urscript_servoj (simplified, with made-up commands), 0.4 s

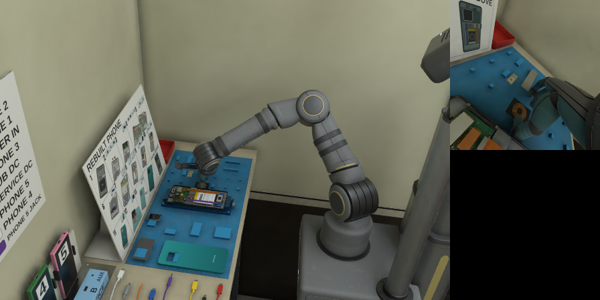R joints 57 45 66 104 97 -79 -48, 494 -147 3, 12 0 -99, -1 -100 -1, 30, tips 13 10 91, 13 69 92, 5 37 63. Torso joints 416. Base. Camera 265 979 928, 12 -81 -57, -99 -16 3
servoj([0.9996, 0.7930, 1.1537, 1.8230, 1.6945, -1.3746, -0.8405])
rq_move(161)
set_thumb([0.013, 0.010, 0.091])
set_index([0.013, 0.069, 0.092])
set_middle([0.005, 0.037, 0.063])
set_torso([0.416])
set_base([0.000, 0.000, 0.0000])

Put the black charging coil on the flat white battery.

servoj([0.9963, 0.7998, 1.1431, 1.8310, 1.6851, -1.3666, -0.8284])
rq_move(160)
set_base([0.000, 0.000, -0.0001])
